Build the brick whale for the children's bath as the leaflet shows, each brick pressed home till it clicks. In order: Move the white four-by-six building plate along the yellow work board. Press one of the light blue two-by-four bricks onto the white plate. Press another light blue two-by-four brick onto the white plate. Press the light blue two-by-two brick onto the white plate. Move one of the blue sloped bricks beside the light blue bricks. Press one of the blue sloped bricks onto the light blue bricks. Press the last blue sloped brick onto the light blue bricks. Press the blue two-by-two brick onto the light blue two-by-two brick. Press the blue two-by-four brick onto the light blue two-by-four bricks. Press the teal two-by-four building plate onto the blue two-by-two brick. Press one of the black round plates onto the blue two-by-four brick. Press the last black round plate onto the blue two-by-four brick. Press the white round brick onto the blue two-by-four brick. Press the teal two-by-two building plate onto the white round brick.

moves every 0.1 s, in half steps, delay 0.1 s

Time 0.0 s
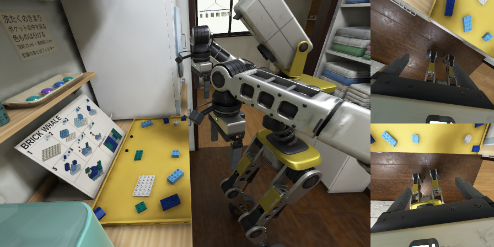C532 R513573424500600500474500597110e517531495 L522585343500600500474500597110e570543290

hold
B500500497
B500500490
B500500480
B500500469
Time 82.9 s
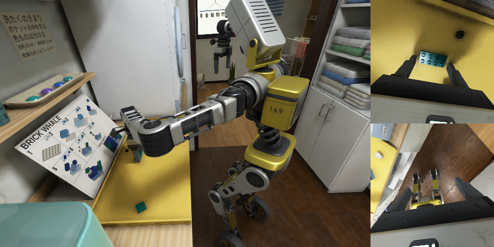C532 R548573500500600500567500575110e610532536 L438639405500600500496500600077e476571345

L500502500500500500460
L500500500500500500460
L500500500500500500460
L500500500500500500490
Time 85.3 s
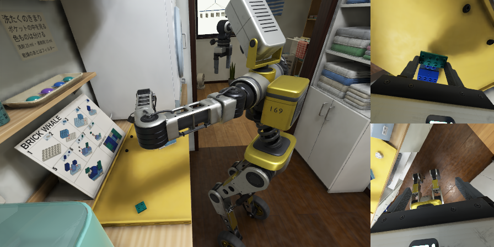C532 R548573500500600500567500575110e610532536 L454627420500600500449500586063e473569350

L500508500
L501514501
L504520501
hold
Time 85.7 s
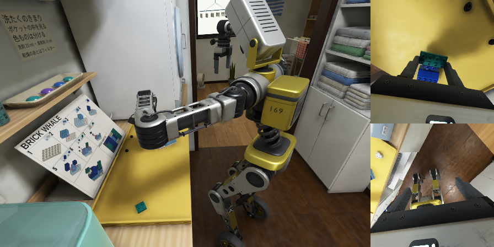C532 R548573500500600500567500575110e610531536 L454628420500600500449500586063e473569350

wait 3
L501510501
L500506500
L500502500
L500500500500500500510
L500500500500500500509
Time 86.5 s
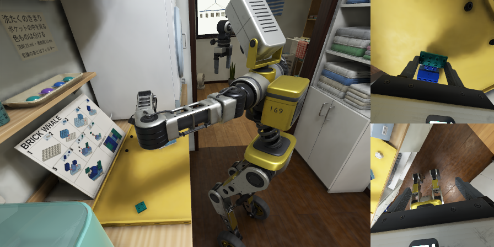C532 R548573500500600500567500575110e610532536 L454629420500600500449500586063e473569350

hold
hold
L500498500
L500484500
L497472500500498500493
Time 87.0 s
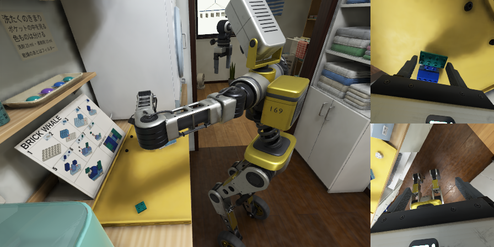C532 R548573500500600500567500575110e610532536 L454629420500600500449500586072e473569350

L483474497500496500500
L463482495500492500485
L429492490500484500500
L398500485500478500486
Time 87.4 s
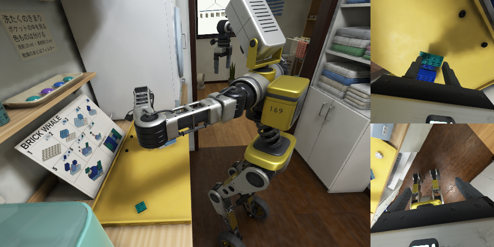C532 R548573500500600500567500575110e610532536 L450624419500600500446500584050e473568351

L384508482500476500500
L387516485500476500493e479496541
L414528489499482501500
L446538492500488503500
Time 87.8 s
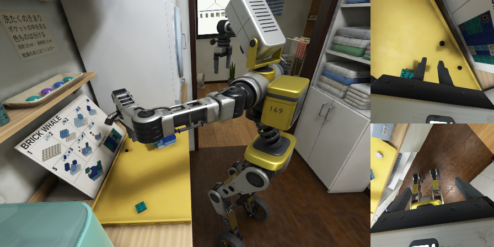C532 R548573500500600500567500575110e610531536 L427625416501600500433501574029e469568358

L474532495
L491520497
L499510501
L501506501
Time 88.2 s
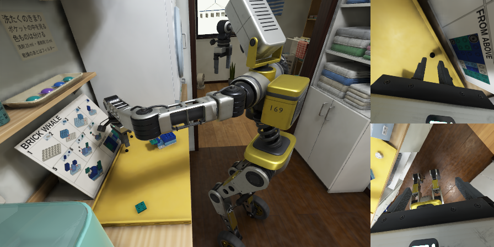C532 R548573500500600500567500575110e610531537 L420631415500600500429500570029e467569361

hold
hold
hold
L500518500
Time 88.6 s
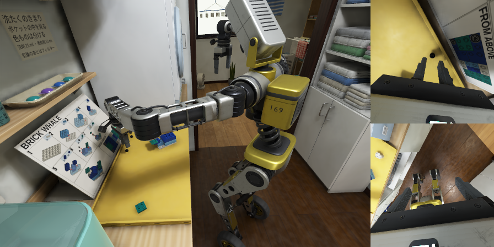C532 R548573500500600500567500575110e610531537 L420632415500600500429500570029e467570361

L501534499
L501536499
L500528500
L500518500
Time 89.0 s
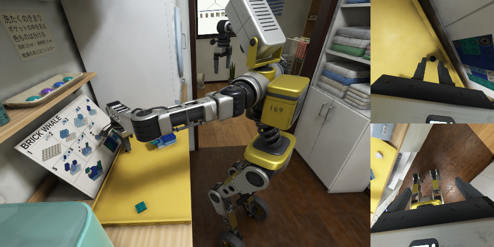C532 R548573500500600500567500575110e610531537 L420638415500600500429500570029e467571361

L500510500
hold
L500502500500500500471
hold
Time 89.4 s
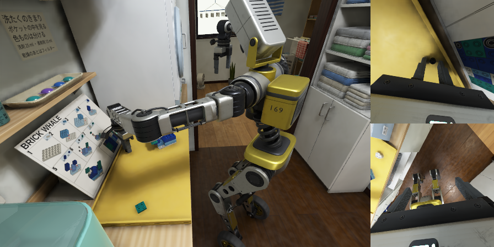C532 R548573500500600500567500575110e610531537 L420640415500600500429500570029e467572362

hold
hold
L500496500
L500484500
L504470501
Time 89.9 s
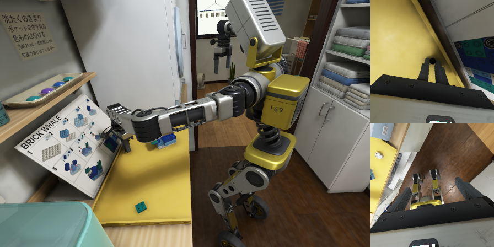C532 R548573500500600500567500575110e610531537 L420640415500600500429500570015e467572362

L516452507500496500500
L531438514499490499500
L561436529499482499500
L588446541500474500500
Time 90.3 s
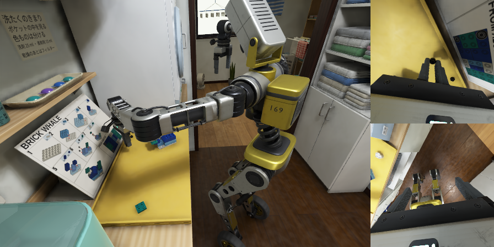C532 R548573500500600500567500575110e610531537 L423630416500600500427500568015e468569360

L600468546500470500500
Re501500499 L603490546501470499500e499490501
L604502548500470497500
L604502548501470499500
